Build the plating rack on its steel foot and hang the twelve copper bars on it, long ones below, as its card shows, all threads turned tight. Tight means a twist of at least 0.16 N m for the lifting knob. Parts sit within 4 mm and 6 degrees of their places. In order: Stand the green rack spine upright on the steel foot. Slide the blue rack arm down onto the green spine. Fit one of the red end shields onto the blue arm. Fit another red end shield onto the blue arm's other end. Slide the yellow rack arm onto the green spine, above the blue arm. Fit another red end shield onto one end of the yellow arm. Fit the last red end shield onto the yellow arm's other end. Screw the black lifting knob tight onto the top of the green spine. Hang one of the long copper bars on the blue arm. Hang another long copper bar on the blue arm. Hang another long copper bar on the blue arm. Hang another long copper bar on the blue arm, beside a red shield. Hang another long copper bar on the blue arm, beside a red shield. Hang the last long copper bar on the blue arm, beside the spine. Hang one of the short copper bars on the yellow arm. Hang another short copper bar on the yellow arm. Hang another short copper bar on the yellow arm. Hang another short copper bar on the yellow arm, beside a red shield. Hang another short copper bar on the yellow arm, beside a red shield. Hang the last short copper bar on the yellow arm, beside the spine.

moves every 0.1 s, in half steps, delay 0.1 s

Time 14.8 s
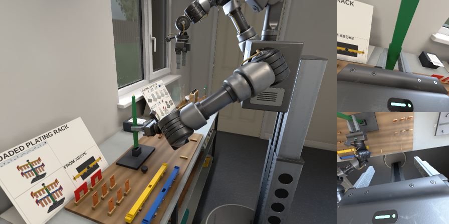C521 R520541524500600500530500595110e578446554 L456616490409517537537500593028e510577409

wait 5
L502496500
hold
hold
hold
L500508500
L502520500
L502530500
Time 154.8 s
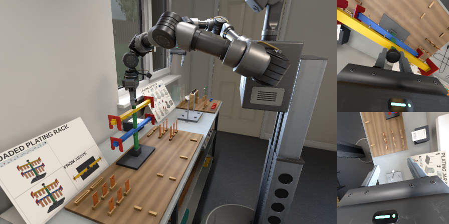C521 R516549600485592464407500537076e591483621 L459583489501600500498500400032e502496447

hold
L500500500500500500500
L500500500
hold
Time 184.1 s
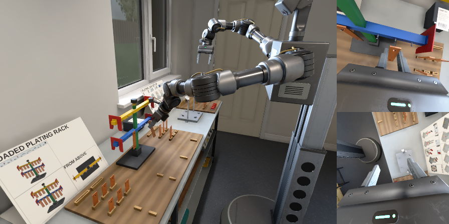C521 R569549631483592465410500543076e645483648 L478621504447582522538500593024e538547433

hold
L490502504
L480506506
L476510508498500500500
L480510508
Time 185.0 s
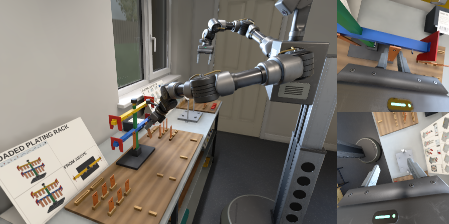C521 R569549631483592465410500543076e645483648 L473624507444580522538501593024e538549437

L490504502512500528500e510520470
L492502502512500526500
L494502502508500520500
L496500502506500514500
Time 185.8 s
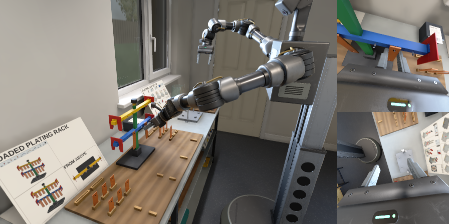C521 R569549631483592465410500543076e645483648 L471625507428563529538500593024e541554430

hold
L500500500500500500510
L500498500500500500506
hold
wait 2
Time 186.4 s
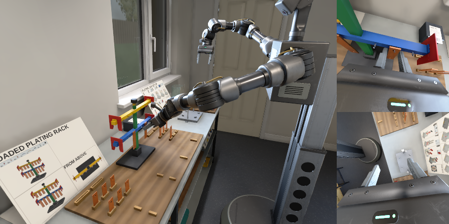C521 R569549631483592465410500543076e645483648 L471624507428563529538500593030e541554430

hold
L514490494
L530482494
L558488510500500502500
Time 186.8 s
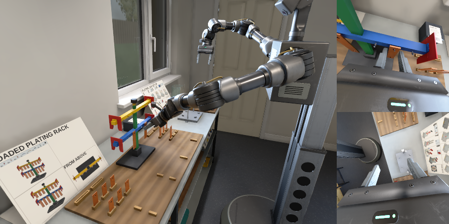C521 R569549631483592465410500543076e645483648 L472623507428563529538500593030e541554430

L580504531e502510504
L592524551500500502500e502524524
L592534563e504534542
L595540571502500502500e508546552
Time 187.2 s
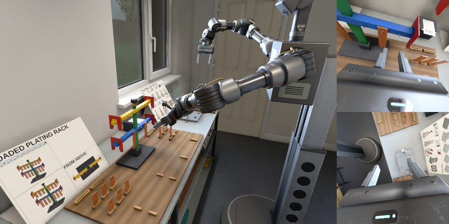C521 R569549631483592466410499543076e645483648 L487625513427562529538500593030e542556429

L595540569502500504500e508544558
L591538565502500504500e508540562
L586536563502500504500e509532566
L574530555502500504500
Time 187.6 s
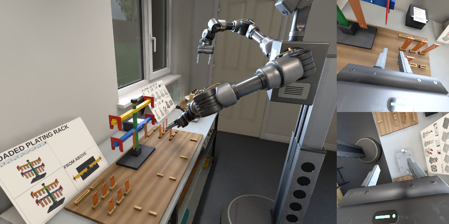C521 R569549631483592465410500543076e645483648 L505633527426560530537500593030e543564440

L564526546502500506500
L544518532
L530510522502500504500
L514504510
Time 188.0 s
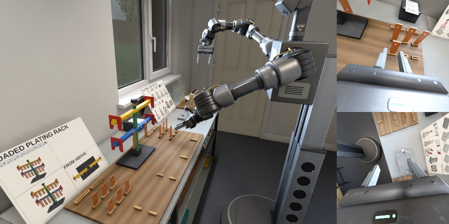C521 R569549631483592465410500543076e645483648 L516637535424558530537500593030e545568451

hold
hold
hold
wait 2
L486510506500500500510
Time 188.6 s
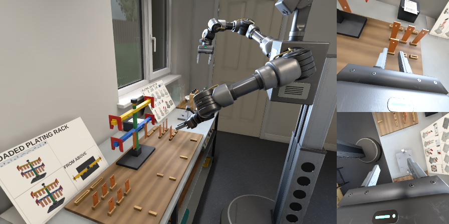C521 R569549631483592465410500543076e645483648 L518638536424557531537500593030e545568453

L472522512
L460532516
L458534518
L464528514e506506524
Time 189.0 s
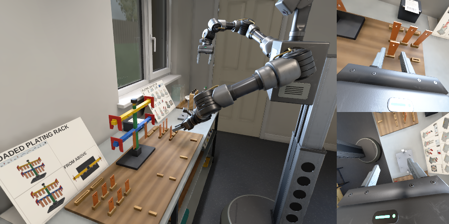C521 R569549631483592466410499543076e645483648 L512642538424557531537500593040e546569455

L474520510e504502520
L486508504
hold
hold
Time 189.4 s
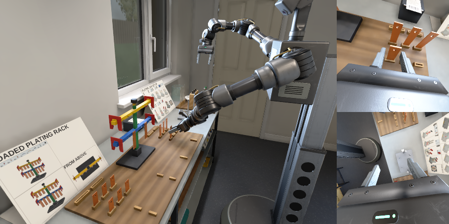C521 R569549631483592465410499543076e645483648 L507645540424557531537500593040e547570459

hold
L500500500500500500460
hold
hold
hold
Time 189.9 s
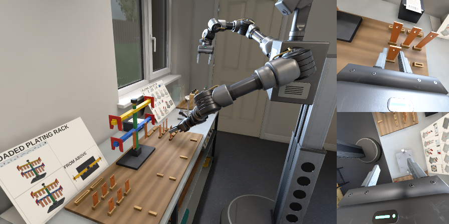C521 R569549631483592465410500543076e645483648 L507645540424557531537500593025e547570459

hold
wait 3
L500482500
L498460496
L488438478
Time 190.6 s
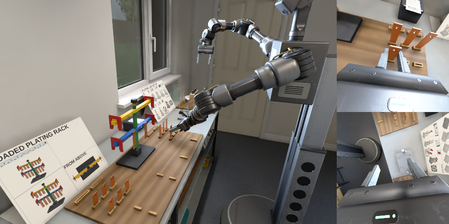C521 R569549631483592465410500543076e645483648 L507643540424557531537500593024e546570459

L474430454e480468436
L455444424500500498500e477458420
L443470404e483458412
L435486392498500496500e491462406
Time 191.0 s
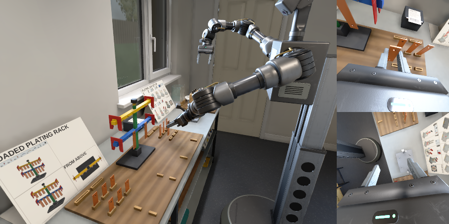C521 R569549631483592465410500543076e645483648 L502632530424558531537500593024e543564448

L435490392498500494500e497464410
L435488394498500492500e499460416
L435486392496500492500e503462420
L437484394494500490500e505462428
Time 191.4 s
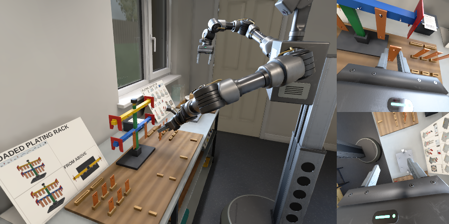C521 R569549631483592465410500543076e645483648 L490631512426561530537500593024e542557430

L437482394494500488500e507460434
L435482394494500484500e508458444
L435480394494500482500e506460456
L439478400492500480500e504458466
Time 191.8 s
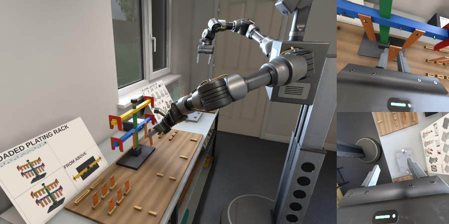C521 R569549631483592465410500543076e645483648 L476627488433569528538500593024e543549417

L441478404492500480500e498460482
L449478416492500480500
L459480432492500482500
L472484452494500488500
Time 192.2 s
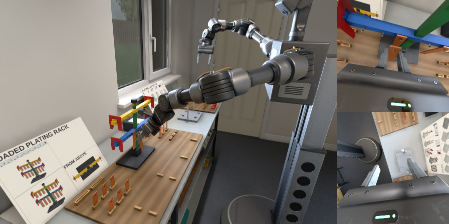C521 R569549631483592465410500543076e645483648 L466623471443578524538499592024e544541412

L482490468496500492500
L490494484
L496498494498500498500
L500500500
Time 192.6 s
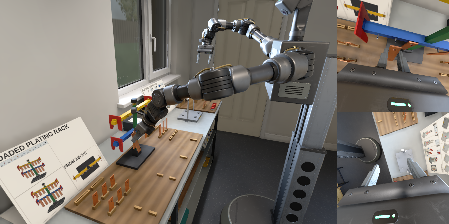C521 R569549631483592465410500543076e645483648 L462621465447582522538500592024e543539413

hold
hold
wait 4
L490504504
L482508508500498500500
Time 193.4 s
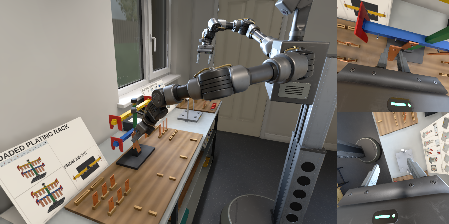C521 R569549631483592465410500543076e645483648 L462621465447582522538500592024e543539413

L478510510
L482510508
L486508506502500504500
L488506502504500510500
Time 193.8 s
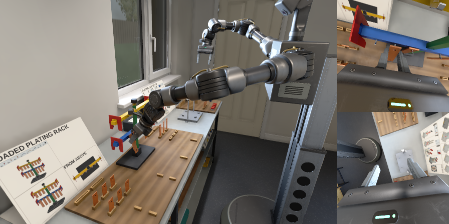C521 R569549631483592465410500543076e645483648 L458623467447582521537500593024e541541418

L490506502508500520500
L490504504512500528500
L490502504512500528500
L492502502510500526500
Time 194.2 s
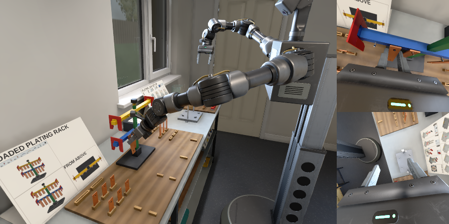C521 R569549631483592465410500543076e645483648 L456625467436573526537500593024e543545415

L494502502508500520500
L496502502506500514500
hold
hold
